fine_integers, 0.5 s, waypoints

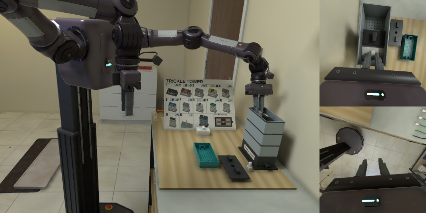R 383 -259 337, 0 -1 -100, 77 -64 0, 34. L 711 315 223, 21 -35 -91, -85 -52 0, 11. Base. Camera 765 -803 584, -42 84 -34, 88 46 5
38266,-25859,33655,28407,13348,-105,3391,71089,31512,22348,25137,-14114,5420,1091,0,0,0

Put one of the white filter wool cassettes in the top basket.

38305,-25850,33643,28412,13352,-114,3391,71144,31577,22267,25136,-14110,5431,3391,-10,16,1
